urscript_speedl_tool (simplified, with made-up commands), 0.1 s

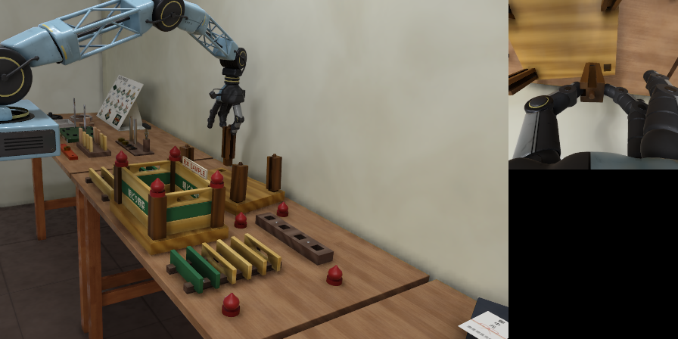R -70 411 1850, 0 100 0, -62 0 78, 31, tips 0 -29 175, 30 95 176, 0 25 177, -30 94 176. Base. Camera 648, 2 30 95, 100 -7 0

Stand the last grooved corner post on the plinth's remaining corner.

speedl(in_tool([-0.041, 0.146, 0.049, 0.01, 0.03, -0.22]), a=5)
rq_move(228)
set_thumb([0.000, 0.000, 0.000])
set_index([0.000, 0.000, 0.000])
set_middle([0.000, 0.000, 0.000])
set_ring([0.000, 0.000, 0.000])
set_base([0.000, 0.000, 0.00])
